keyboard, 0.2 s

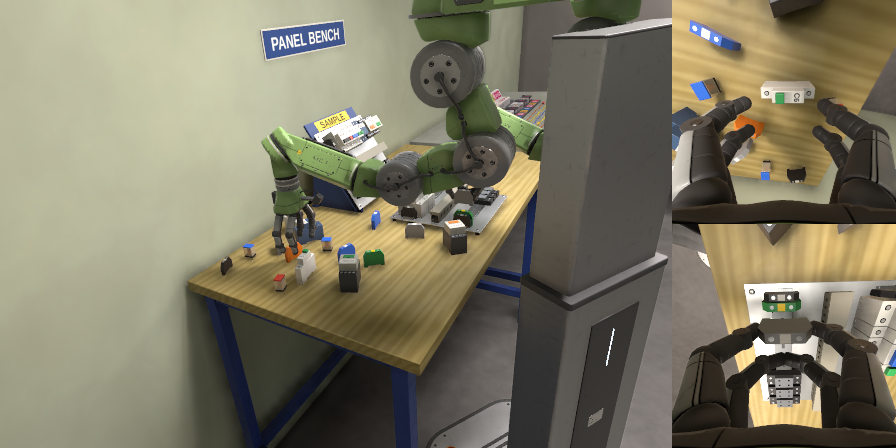R 339 511 1217, -1 100 0, -83 -1 56, 48, tips 18 -31 146, 18 34 146, -18 5 139, -18 -5 139. L -155 510 1010, 1 100 1, -42 1 -91, 73, tips 18 45 146, 18 -44 147, -18 -44 146, -18 44 147. Base. Camera 614, -4 42 90, 99 10 0

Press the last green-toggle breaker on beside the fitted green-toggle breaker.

R> f3 s1 x15 L> a4 f3 s3 q1
